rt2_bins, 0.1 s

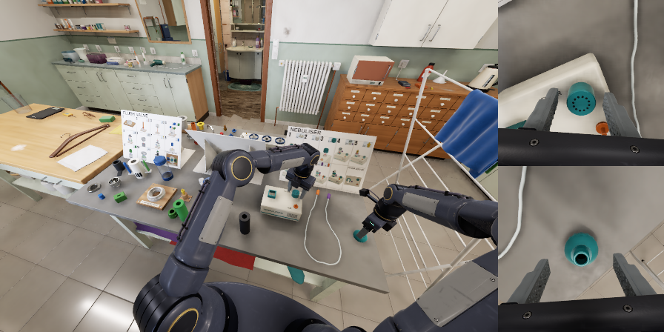R 472 -361 65, 0 0 -100, 72 -69 0, 77. L 566 -72 97, -1 0 -100, -48 -88 1, 54. Base. Head 14 43. Camera 54 19 708, 71 18 -68, 25 -97 0

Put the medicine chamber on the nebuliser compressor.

0 128 128 128 128 128 128 78 124 134 139 128 128 130 130 128 128 128 128 128
